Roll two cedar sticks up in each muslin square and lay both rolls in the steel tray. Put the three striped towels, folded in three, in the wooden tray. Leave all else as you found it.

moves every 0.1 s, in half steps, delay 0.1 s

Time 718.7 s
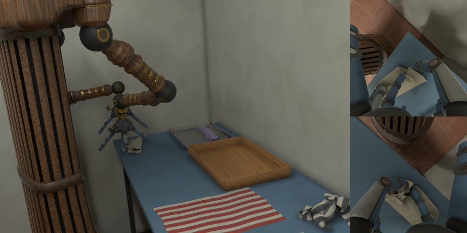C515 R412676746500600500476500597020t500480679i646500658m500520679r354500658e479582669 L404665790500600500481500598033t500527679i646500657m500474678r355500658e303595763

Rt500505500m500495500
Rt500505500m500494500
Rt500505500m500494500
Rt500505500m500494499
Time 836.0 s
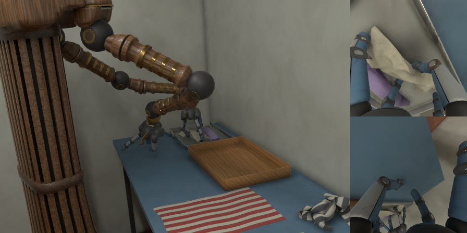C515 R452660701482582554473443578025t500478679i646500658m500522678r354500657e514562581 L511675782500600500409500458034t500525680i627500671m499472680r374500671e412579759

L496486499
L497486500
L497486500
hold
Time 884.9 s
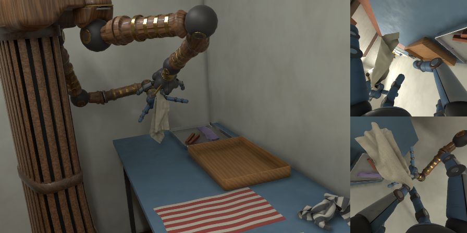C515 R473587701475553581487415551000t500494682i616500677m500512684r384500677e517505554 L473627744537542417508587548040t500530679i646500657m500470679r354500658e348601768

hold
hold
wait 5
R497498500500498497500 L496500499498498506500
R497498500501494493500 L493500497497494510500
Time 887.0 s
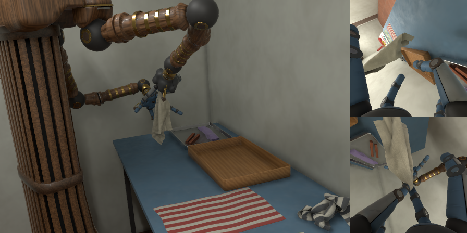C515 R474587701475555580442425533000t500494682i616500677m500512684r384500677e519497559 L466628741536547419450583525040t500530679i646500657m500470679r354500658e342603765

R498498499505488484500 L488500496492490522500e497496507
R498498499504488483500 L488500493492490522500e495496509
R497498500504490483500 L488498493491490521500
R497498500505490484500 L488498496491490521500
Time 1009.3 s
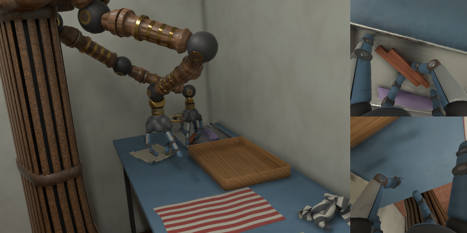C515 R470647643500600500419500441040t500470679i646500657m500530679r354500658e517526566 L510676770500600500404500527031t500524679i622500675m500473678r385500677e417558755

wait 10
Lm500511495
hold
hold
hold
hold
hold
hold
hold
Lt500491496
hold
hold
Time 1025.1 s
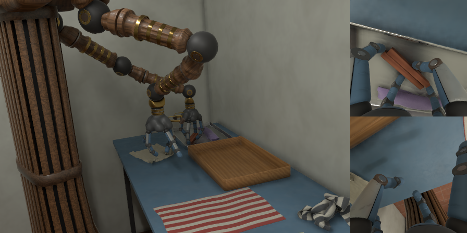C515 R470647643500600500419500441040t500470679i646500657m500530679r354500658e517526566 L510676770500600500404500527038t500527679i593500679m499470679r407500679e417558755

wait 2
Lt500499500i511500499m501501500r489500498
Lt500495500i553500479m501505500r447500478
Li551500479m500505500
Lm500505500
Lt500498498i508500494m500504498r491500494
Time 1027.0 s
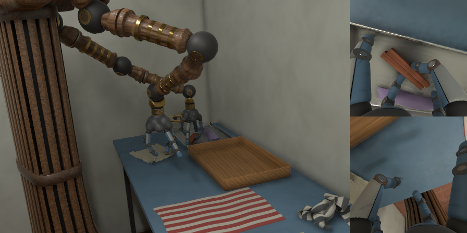C515 R470647643500600500419500441040t500470679i646500657m500530679r354500658e517526566 L510676770500600500404500527031t500523679i620500676m500473679r382500676e417558755

L496490499
L494480498i498500501
L493466497i497500501
L491456495500498500500m500512494e485490532
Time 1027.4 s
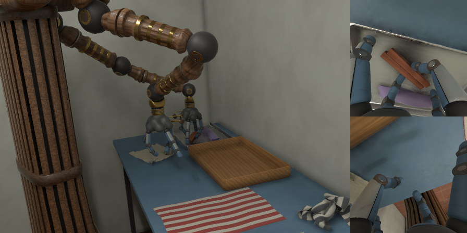C515 R470647643500600501419500441040t500470679i646500657m500530679r354500658e517526566 L510672770500600500404500527031t500523679i617500677m500473679r384500677e414558759

L485456493500496500500
L477460487500492500500
L471472479499488502500
L464484474499484502500
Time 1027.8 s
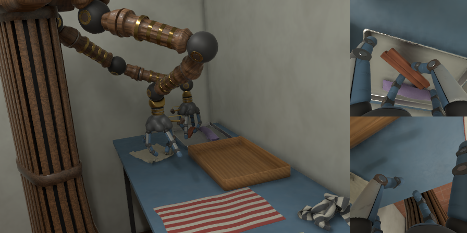C515 R470647643500600501419500441040t500470679i646500657m500530679r354500658e517526566 L506663767500600501402500521031t500523679i615500677m500473678r384500677e406559767

L463492470497484500500m500512495
L460494470497484500500
L460494470500482500500e470516509
L460496470500482500500
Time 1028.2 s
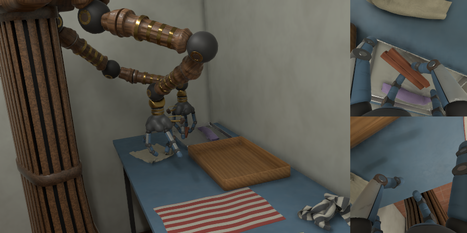C515 R470647643500600501419500441040t500470679i646500657m500530679r354500658e517526566 L498662760501600501400501507031t500523679i615500677m500473679r384500677e396564770

L461496472499484502500
L461498472499484502500
L460498470499482502500
L460496470500482500500
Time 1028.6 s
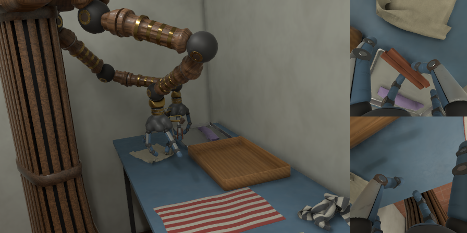C515 R470647643500600501419500441040t500470679i646500657m500530679r354500658e517526566 L489662754500600500400500494031t500523679i615500677m500473679r384500677e388569771

L460496470500484500500e471518497
L460496470499484502500
L461498472499484502500
L461500472499484502500
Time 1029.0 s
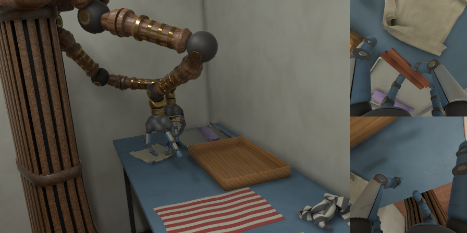C515 R470647643500600500419500441040t500470679i646500657m500530679r354500658e517526566 L480661746500600500402500479031t500523679i615500677m500473679r384500677e380574769

L458500472500484500500
L460500470500484500500
L460500470500486500500e475516490
L458502472499486502500
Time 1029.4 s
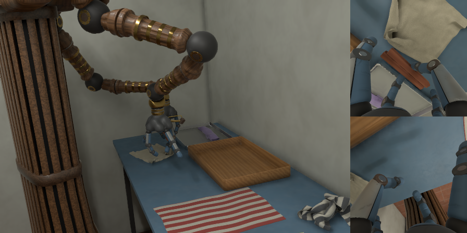C515 R470647643500600501419500441040t500470679i646500657m500530679r354500658e517525566 L471661740501600500405501468031t500523679i615500677m500473679r384500677e371580767

L460502473499484502500
L460502470502486501500
L460502473502486501500
L460502473499484502500
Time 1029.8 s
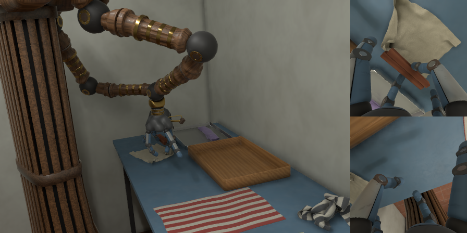C515 R470647643500600501419500441040t500470679i646500657m500530679r354500658e517525566 L464662734500600501409501458031t500523679i615500677m500473679r384500677e363585762

L458502472499486502500
L460502470500486500500e471516485
L461504472500486500500
L460502473500486500500
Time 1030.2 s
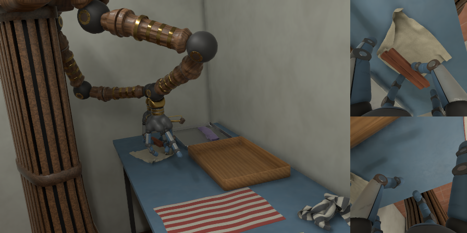C515 R470647643500600501419500441040t500470679i646500657m500530679r354500658e517526566 L455663728501600500415501448031t500523679i615500677m500473679r384500677e355589758

L465500477502486501500t500493496
L474500482500490503500
R499500502 L485500490499496502500
L493500497
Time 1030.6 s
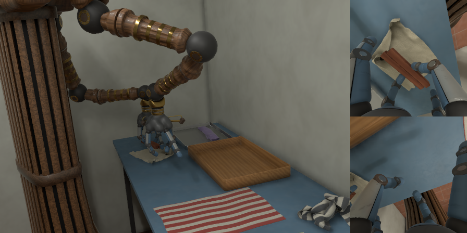C515 R470647643500600501419500441040t500470679i646500657m500530679r354500658e517526566 L450663723500600500419500441031t500523678i615500677m500473679r384500677e350591755

hold
hold
hold
R496498499
hold
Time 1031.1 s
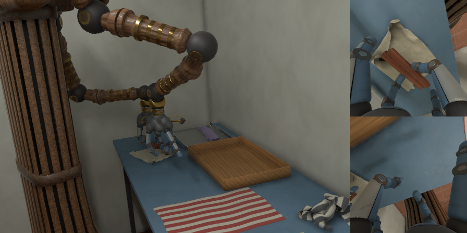C515 R470647643500600500419500441040t500470679i646500657m500530679r354500658e517526566 L450663723500600500419500441031t500523678i615500677m500473679r384500677e350591755

L499500502
hold
hold
hold
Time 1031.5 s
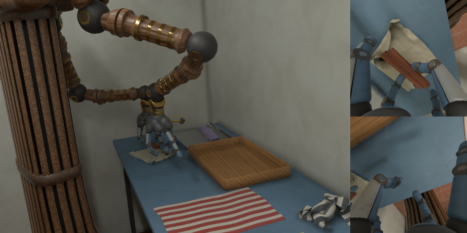C515 R470647643500600500419500441040t500470679i646500657m500530679r354500658e517526566 L450663724500600500419500441031t500523678i615500677m500473679r384500677e351591755

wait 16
Lm501512494
hold
hold
Lm500512494
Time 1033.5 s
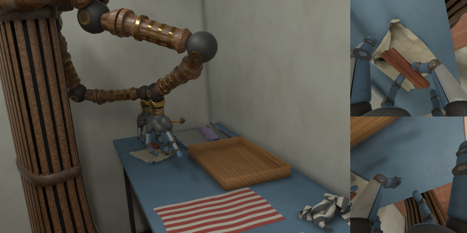C515 R470647643500600500419500441040t500470679i646500657m500530679r354500658e517526566 L450663724500600500419500441031t500524679i615500677m501473678r384500677e351591755

hold
Lm499512495
hold
hold
hold
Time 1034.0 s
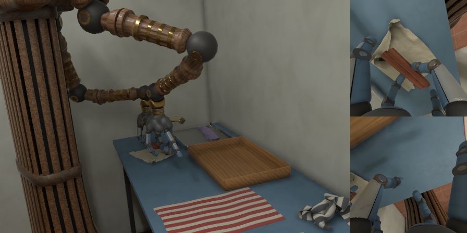C515 R470647643500600500419500441040t500470679i646500657m500530679r354500658e517526566 L450663724500600500419500441031t500524679i615500677m500473679r384500677e351591755

Lm501512494
hold
hold
hold
Lm499511495
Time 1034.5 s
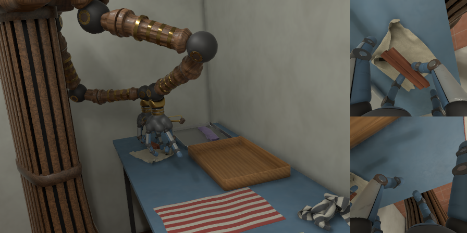C515 R470647643500600500419500441040t500470679i646500657m500530679r354500658e517526566 L450663724500600500419500441031t500524679i615500677m501473678r384500677e351591755

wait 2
Lm500511495
hold
L497500500
L497506500
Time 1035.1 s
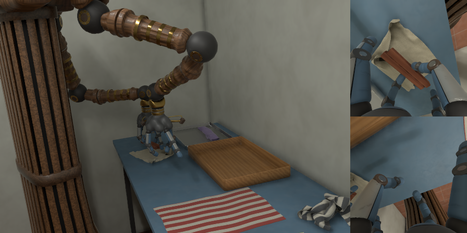C515 R470647643500600500419500441040t500470679i646500657m500530679r354500658e517526566 L450664724500600500419500441031t500524679i615500677m500473678r384500677e351591755

L497512500m501511495
L497516500
L496520499
L496522499m500511495
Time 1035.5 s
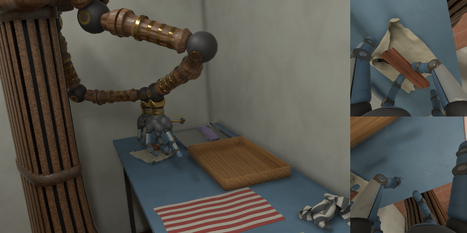C515 R470647643500600500419500441040t500470679i646500657m500530679r354500658e517526566 L450667724500600500419500442031t500524679i615500677m501473678r384500677e350592754

L498520499
L498520499t500492496
L496522499
L496522499
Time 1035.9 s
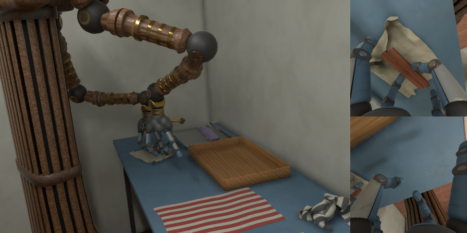C515 R470647643500600500419500441040t500470679i646500657m500530679r354500658e517526566 L450672723500600500419500442031t500524679i615500677m501473678r384500677e350592753

L497520500
L497514500m499511495
L497510500
hold
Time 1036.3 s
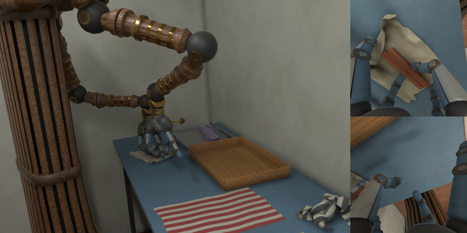C515 R470647643500600500419500441040t500470679i646500657m500530679r354500658e517526566 L450676723500600500419500442031t500524679i615500677m500473678r384500677e350593752

Lm500511495
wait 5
Lt500494497m500508496
Lt500498499m500502499
Lt500501500m500499500
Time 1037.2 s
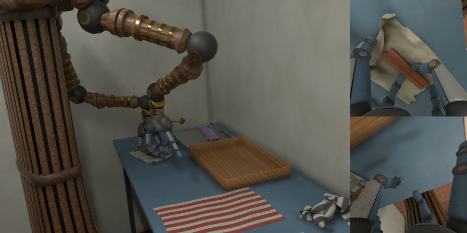C515 R470647643500600500419500441040t500470679i646500657m500530679r354500658e517526566 L450677723500600500419500441031t500524679i615500677m500473679r384500677e350593752

Lt500502500m500499500
Lt500502500m500499500
Lt500502500m500498500
Lt500502500m500498500
Lt500504500i510500495r490500495
Li519500489r481500489
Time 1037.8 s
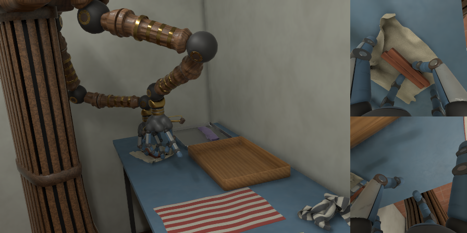C515 R470647643500600500419500441040t500470679i646500657m500530679r354500658e517526566 L450677723500600500419500441039t500528679i616500677m500470679r384500677e350593752

Li520500488r480500488
Li518500488r482500488
Li513500491r488500491
Li508500494r493500494
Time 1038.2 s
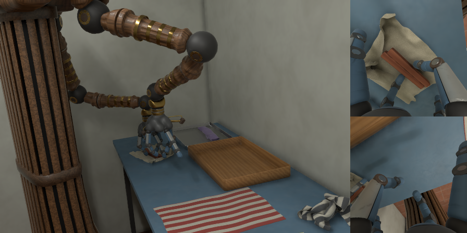C515 R470647643500600500419500441040t500470679i646500657m500530679r354500658e517526566 L450677723500600500419500441042t500531679i640500663m500469679r359500662e350593752

Li504500497r497500497
Lr495500496
hold
Li501500499r497500497
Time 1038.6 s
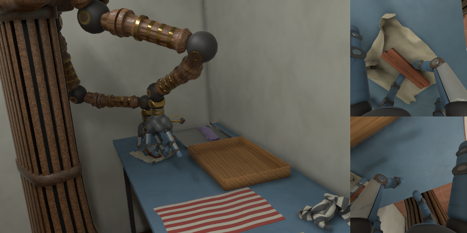C515 R470647643500600500419500441040t500470679i646500657m500530679r354500658e517526566 L450677723500600500419500441042t500531679i645500659m500469679r356500659e350593752

L497498500i502500498
L497492500
L497482500
L497474500
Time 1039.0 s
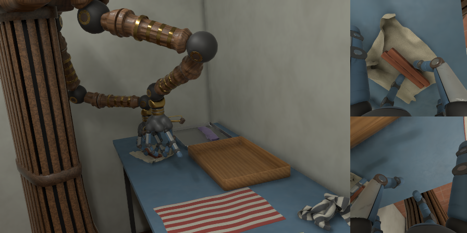C515 R470647643500600500419500441040t500470679i646500657m500530679r354500658e517526566 L450675723500600500419500442042t500531679i644500659m500469679r354500658e350592753

L496470502
L486470504500498500500i503500497
L479476507500496500500
L473484509500494500500e480492515
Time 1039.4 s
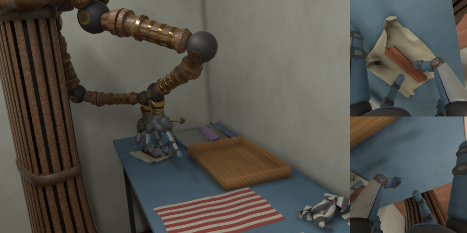C515 R470647643500600500419500441040t500470679i646500657m500530679r354500658e517526566 L448669724500600500420500441042t500531679i644500660m500469679r354500658e348592754

L467492509500494500500
L466494511
L466496511499496502500
L466496511499494502500
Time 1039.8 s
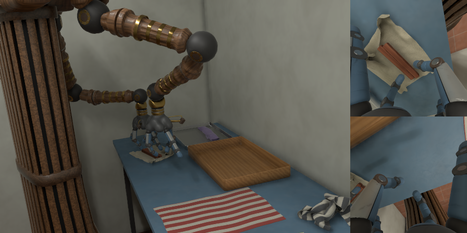C515 R470647643500600500419500441040t500470679i646500657m500530679r354500658e517526566 L442667726501600500422501438042t500531679i644500660m500469679r354500658e341590758

L466496511500494500500
L466494511500494500500
L468494511
L475496508500498503500
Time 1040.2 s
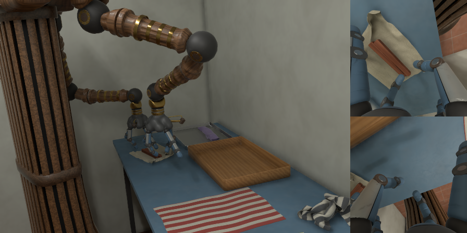C515 R470647643500600501419500441040t500470679i646500657m500530679r354500658e517525566 L434666728501600500425501434042t500531679i644500660m500469679r354500658e334588760

L482498506500496503500
L490498502500498500500
hold
hold
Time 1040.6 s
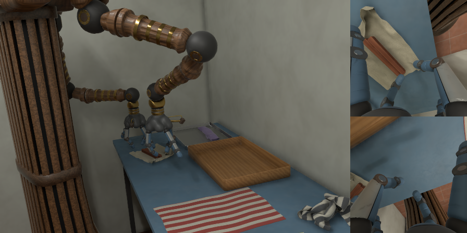C515 R470647643500600500419500441040t500470679i646500657m500530679r354500658e517525566 L431666729500600500426500433042t500531679i644500660m500469679r354500658e332587761

hold
hold
L497498497500506500500t500506500m500494500
L497498495500514500500t500512500m500488500
L496500492501522498500t500516500m500484500
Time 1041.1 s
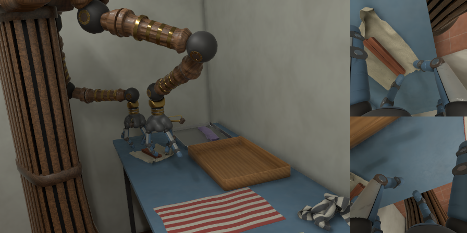C515 R470647643500600500419500441040t500470679i646500657m500530679r354500658e517526566 L431666729500600500423500436048t500534679i644500660m500466679r354500658e333587762

L494500488501528498500t500517500m500482500
L494498488501530498500t500517500m500482500
L494498488501530498500t500512500m500487500
L494500488500530500500
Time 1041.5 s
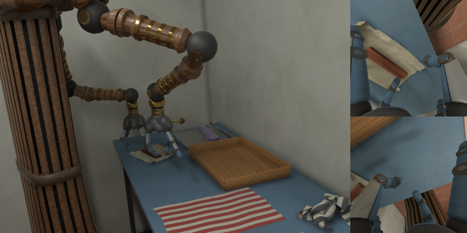C515 R470647643500600500419500441040t500470679i646500657m500530679r354500658e517526566 L431666726501600502410502457095t500558679i644500660m500443679r354500658e335583767

L494500488500530500500
L494498488501530498500
L494498488501528498500
L494498488501528498500
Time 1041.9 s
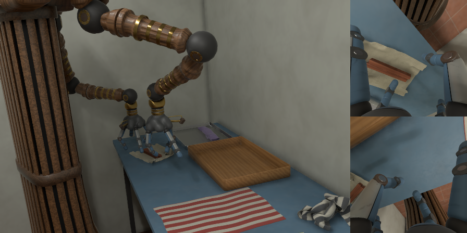C515 R470647643500600500419500441040t500470679i646500657m500530679r354500658e517526566 L430666724502600502402503478100t500560679i644500660m500440679r354500658e338580772

L496498486501530498500
L496500486503530500500
L496500489503530500500
L496500489500530500500
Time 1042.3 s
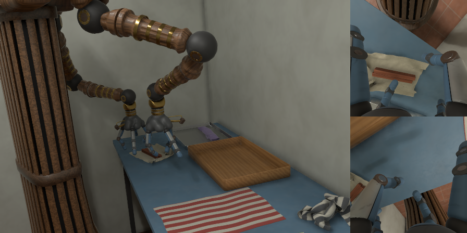C515 R470647643500600500419500441040t500470679i646500657m500530679r354500658e517526566 L430666721503600504400503499100t500560679i644500660m500440679r354500658e343577776

L496502489500530500500
L494502488501530498500
L496502486501530498500
L496504486503528500500
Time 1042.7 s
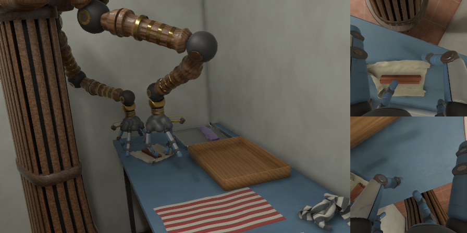C515 R470647643500600500419500441040t500470679i646500657m500530679r354500658e517526566 L429666718505600504403504523100t500560679i644500660m500440679r354500658e348573780

L496506486503528500500
L497506488503530500500
L499506489503530500500
L497506488503530500500
